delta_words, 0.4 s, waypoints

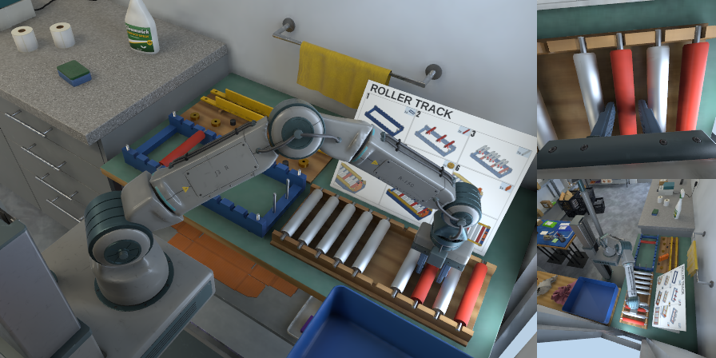R 376 875 594, 0 100 0, 84 0 -54, 36. Base. Camera 912, 1 70 71, 100 -1 0

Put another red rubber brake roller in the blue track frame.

R down 2 away 1 tipaway 0 close 36 B500500500
